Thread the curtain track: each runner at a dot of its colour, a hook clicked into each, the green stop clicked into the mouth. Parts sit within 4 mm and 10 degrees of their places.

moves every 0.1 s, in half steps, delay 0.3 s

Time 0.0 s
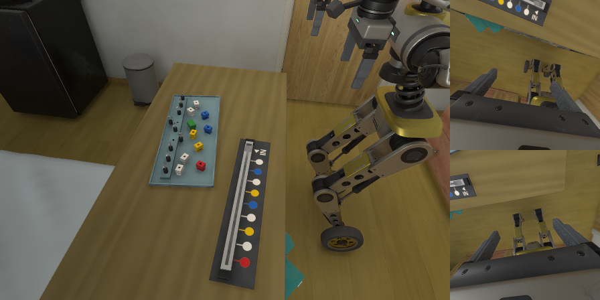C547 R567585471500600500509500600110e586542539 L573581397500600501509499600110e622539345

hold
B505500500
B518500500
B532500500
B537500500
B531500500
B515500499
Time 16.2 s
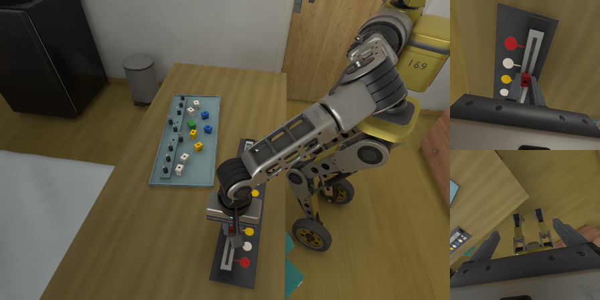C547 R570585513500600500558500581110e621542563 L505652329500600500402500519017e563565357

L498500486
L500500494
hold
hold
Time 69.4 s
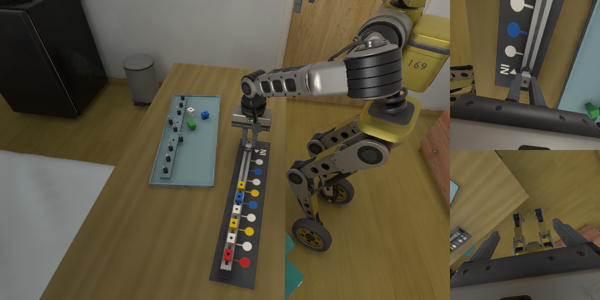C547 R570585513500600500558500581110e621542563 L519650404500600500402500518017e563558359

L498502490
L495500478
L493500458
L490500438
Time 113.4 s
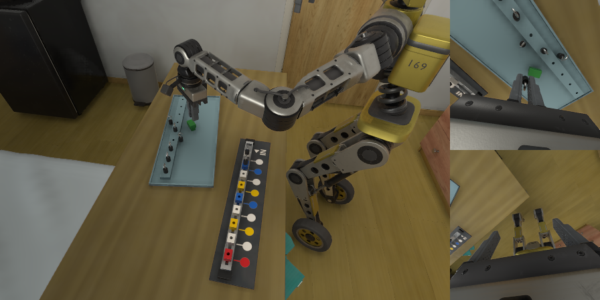C547 R570585513500600500558500581110e621542563 L477639421499600500444500583012e533597383

L563500420500470498500
L561500420500470498500
L559500420500468500500
L561500420500468500500
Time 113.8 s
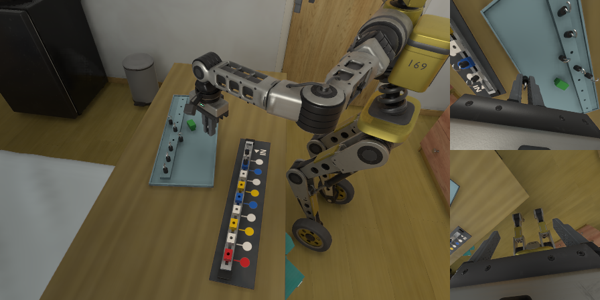C547 R570585513500600500558500581110e621542563 L490639404499600500425500567012e548582364

L559500420500468500500
L556500426500468500500
L548502436500470498500
L535508455500470498500
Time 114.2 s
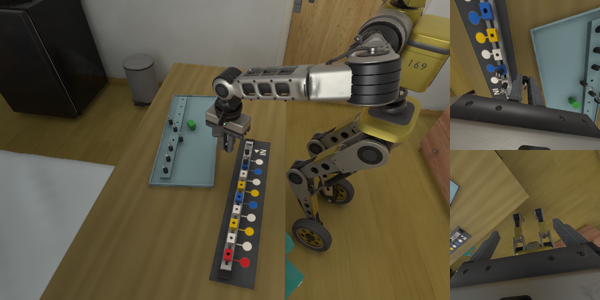C547 R570585513500600500558500581110e621542563 L504639387500600500412500547012e563561358

L521514471500472500500
L510514486500482500500
L504510496500492500500
L500506500
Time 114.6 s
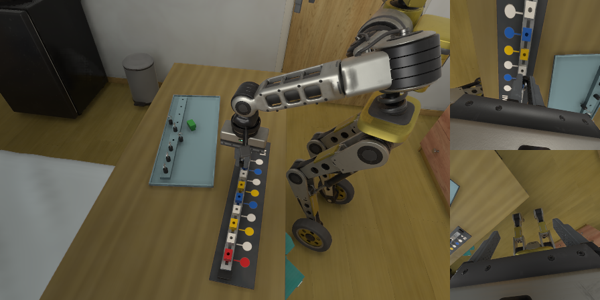C547 R570585513500600500558500581110e621542563 L513641375500600500403500525012e574552357

hold
hold
hold
L500502502
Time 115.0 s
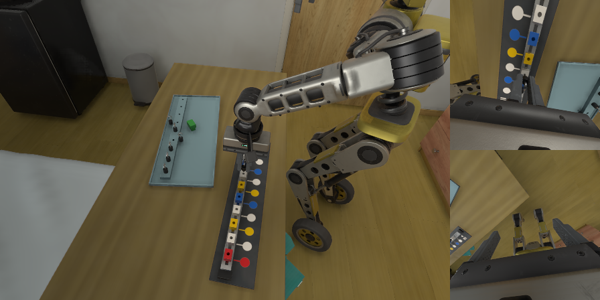C547 R570585513500600500558500581110e621542563 L514642374500600500402500519012e575552357

L500506506
L502508506
L502510504
L500512502
L500512500
L500512500
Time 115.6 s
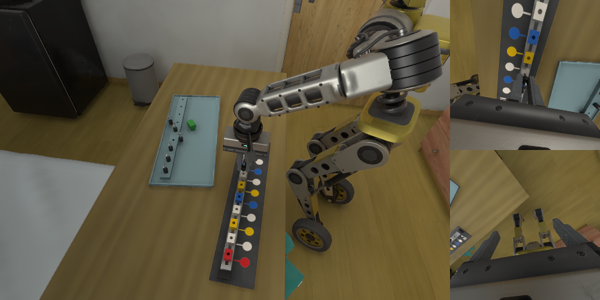C547 R570585513500600500558500581110e621542563 L514643374500600500402500519012e574552357

L500512500
L500510500
L500510500
L500512500
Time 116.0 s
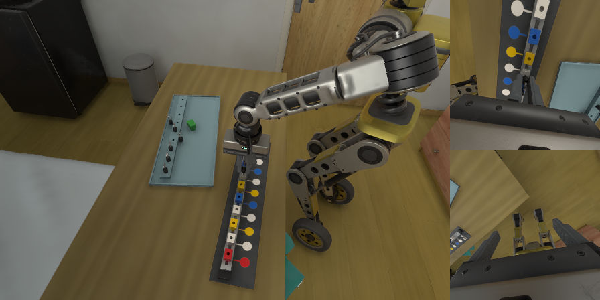C547 R570585513500600500558500581110e621542563 L514646375500600500402500519012e573553357

L500512500
L500512500
L500514500
L500510500
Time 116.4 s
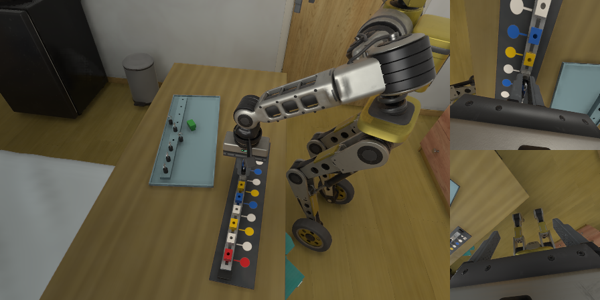C547 R570585513500600500558500581110e621542563 L514648375500600500402500519012e572554357

L500504500
L500500500
L500496500
L500494500
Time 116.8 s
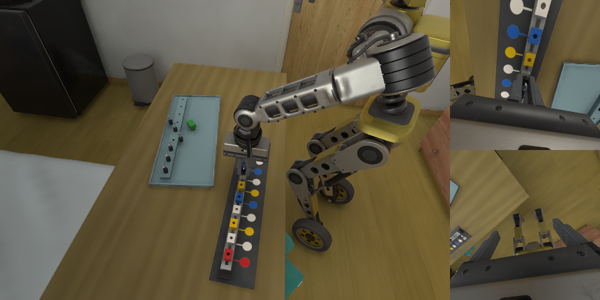C547 R570585513500600500558500581110e621542563 L514648375500600500402500519012e572554357

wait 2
L500502500
L500506500
hold
L500502500500498500512
